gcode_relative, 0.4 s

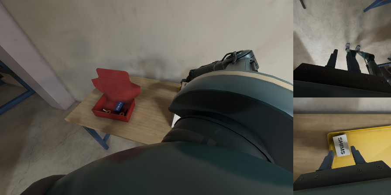R 291 -746 42, 21 -23 -95, -74 -67 0, 54. L 324 337 173, 0 -1 -100, 0 -100 1, 29. Base. Head -46 46. Camera 85 -58 602, 48 -50 -72, -72 -69 0

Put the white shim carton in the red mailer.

T1 G91 G1 X2.6 Y-2.4 Z-13.0
